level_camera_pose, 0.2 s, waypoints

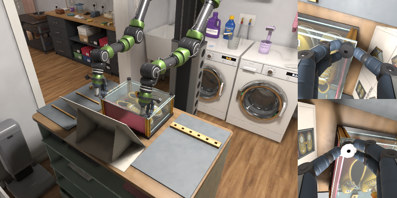R -274 718 1129, 6 98 17, 29 -18 94, 19, tips 0 -19 145, 12 18 146, -12 17 147. L -7 719 945, 9 98 15, -47 17 -87, 18, tips 0 18 145, 12 -18 147, -12 -16 146. Base. Camera 1748, 0 55 83, 100 0 0
R431680532506598517529482594019t500500500i500500500m500500500 L498680486509598515453517413018t500500500i500500500m500500500 B500500500

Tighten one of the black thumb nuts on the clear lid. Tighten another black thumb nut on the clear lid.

R432679532503598518514482597005t500503500i500497500m500497499 L498679486506598517468518407004t500498500i500503499m500502500
